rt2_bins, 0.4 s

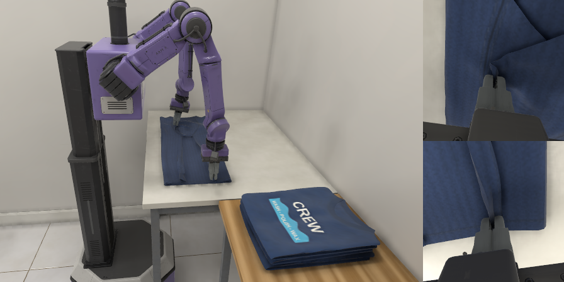R 387 -256 26, 0 0 -100, 100 -1 0, 5. L 273 252 33, -21 0 -98, 98 -1 -21, 3. Base. Camera 192 -1204 638, 17 88 -44, 99 -16 6

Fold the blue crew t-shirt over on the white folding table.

0 121 128 128 128 128 128 185 121 128 127 128 136 128 183 128 128 128
